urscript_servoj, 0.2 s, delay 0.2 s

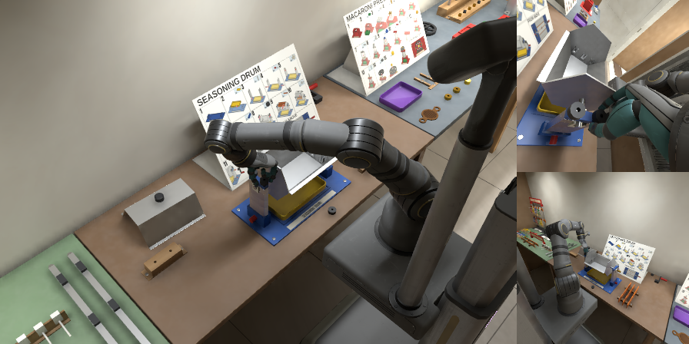R joints -67 36 -40 80 2 103 145, 378 200 185, 0 1 -100, -48 -88 -1, 15, tips 13 21 104, 14 59 105, 6 37 54. Torso joints 519. Base. Camera -241 804 1116, 50 -48 -72, -69 -72 -1
servoj([-1.1679, 0.6228, -0.6920, 1.3955, 0.0414, 1.7924, 2.5323])
rq_move(209)
set_thumb([0.013, 0.021, 0.104])
set_index([0.014, 0.059, 0.105])
set_middle([0.006, 0.037, 0.054])
set_torso([0.519])
set_base([0.000, 0.000, 0.0000])

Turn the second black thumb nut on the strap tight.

servoj([-1.3951, 0.2122, -0.6055, 1.8867, -0.5437, 1.2466, 1.9610])
rq_move(199)
set_thumb([0.013, 0.019, 0.104])
set_index([0.013, 0.060, 0.105])
set_middle([0.006, 0.037, 0.059])
